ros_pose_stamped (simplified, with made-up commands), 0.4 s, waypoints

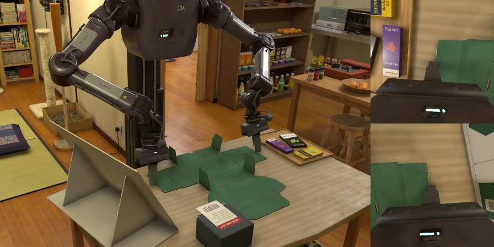R 427 -257 775, 26 -10 -96, -1 -99 10, 0. L 436 246 775, 26 10 -96, -2 -99 -11, 0. Base. Camera 1417 -824 1494, -75 53 -40, 56 83 3
right_pose: {position: {x: 0.4271, y: -0.2568, z: 0.7748}, orientation: {x: 0.990, y: 0.001, z: 0.131, w: 0.050}}
right_gripper: {position: 0.0000}
left_pose: {position: {x: 0.4355, y: 0.2459, z: 0.7748}, orientation: {x: -0.990, y: 0.015, z: -0.132, w: 0.051}}
left_gripper: {position: 0.0000}
base: {forward: 0.0000, left: 0.0000, turn_left: 0.000}

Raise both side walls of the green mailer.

right_pose: {position: {x: 0.4283, y: -0.2508, z: 0.7801}, orientation: {x: 0.990, y: 0.000, z: 0.132, w: 0.053}}
right_gripper: {position: 0.0001}
left_pose: {position: {x: 0.4363, y: 0.2386, z: 0.7790}, orientation: {x: -0.990, y: 0.015, z: -0.131, w: 0.051}}
